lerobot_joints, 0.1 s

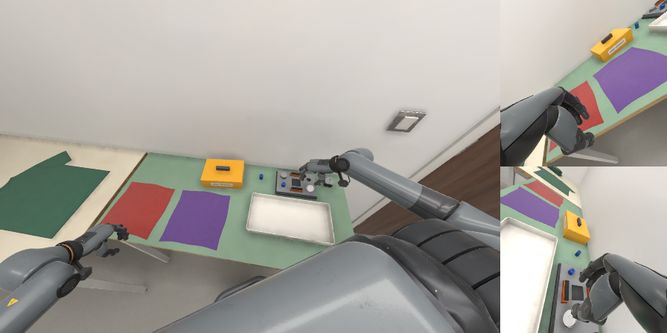R joints -29 65 5 116 78 -45 -29, 412 -424 133, 0 -1 -100, 84 54 0, 41, tips 17 18 123, 26 76 125, 6 76 125, -13 40 66. L joints -21 74 -16 125 46 -34 14, 429 333 131, 0 0 -100, -90 43 0, 24, tips 17 -26 123, 25 -67 124, 6 -67 124, -13 -41 66. Torso joints 770. Base. Camera 121 -28 739, 59 -23 -78, -36 -93 0
{"right_j1.pos": -28.7, "right_j2.pos": 65.0, "right_j3.pos": 5.4, "right_j4.pos": 115.6, "right_j5.pos": 77.9, "right_j6.pos": -44.7, "right_j7.pos": -28.7, "right_grip.pos": 43, "right_thumb_x.pos": 16.6, "right_thumb_y.pos": 18.2, "right_thumb_z.pos": 123.3, "right_index_x.pos": 26.2, "right_index_y.pos": 76.2, "right_index_z.pos": 124.8, "right_middle_x.pos": 5.6, "right_middle_y.pos": 75.7, "right_middle_z.pos": 124.5, "right_ring_x.pos": -13.1, "right_ring_y.pos": 40.5, "right_ring_z.pos": 66.2, "left_j1.pos": -21.2, "left_j2.pos": 73.7, "left_j3.pos": -15.8, "left_j4.pos": 124.8, "left_j5.pos": 46.4, "left_j6.pos": -34.2, "left_j7.pos": 14.4, "left_grip.pos": 25, "left_thumb_x.pos": 17.1, "left_thumb_y.pos": -26.2, "left_thumb_z.pos": 123.1, "left_index_x.pos": 25.4, "left_index_y.pos": -67.3, "left_index_z.pos": 124.3, "left_middle_x.pos": 5.6, "left_middle_y.pos": -66.8, "left_middle_z.pos": 124.3, "left_ring_x.pos": -13.2, "left_ring_y.pos": -40.7, "left_ring_z.pos": 66.5, "t1.pos": 770.0, "forward.pos": 0.0, "left.pos": 0.0, "turn_left.pos": 0.0}

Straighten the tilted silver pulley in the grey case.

{"right_j1.pos": -32.1, "right_j2.pos": 64.2, "right_j3.pos": 7.0, "right_j4.pos": 118.3, "right_j5.pos": 73.0, "right_j6.pos": -41.7, "right_j7.pos": -27.9, "right_grip.pos": 43, "right_thumb_x.pos": 16.7, "right_thumb_y.pos": 18.2, "right_thumb_z.pos": 123.3, "right_index_x.pos": 26.0, "right_index_y.pos": 75.9, "right_index_z.pos": 124.1, "right_middle_x.pos": 5.6, "right_middle_y.pos": 75.8, "right_middle_z.pos": 124.5, "right_ring_x.pos": -13.2, "right_ring_y.pos": 40.3, "right_ring_z.pos": 66.2, "left_j1.pos": -21.4, "left_j2.pos": 73.8, "left_j3.pos": -15.6, "left_j4.pos": 124.8, "left_j5.pos": 46.4, "left_j6.pos": -34.2, "left_j7.pos": 14.4, "left_grip.pos": 26, "left_thumb_x.pos": 17.1, "left_thumb_y.pos": -26.0, "left_thumb_z.pos": 123.1, "left_index_x.pos": 25.4, "left_index_y.pos": -67.3, "left_index_z.pos": 124.3, "left_middle_x.pos": 5.6, "left_middle_y.pos": -66.8, "left_middle_z.pos": 124.3, "left_ring_x.pos": -13.3, "left_ring_y.pos": -40.6, "left_ring_z.pos": 65.9, "t1.pos": 770.0, "forward.pos": 0.0, "left.pos": 0.0, "turn_left.pos": 0.0}
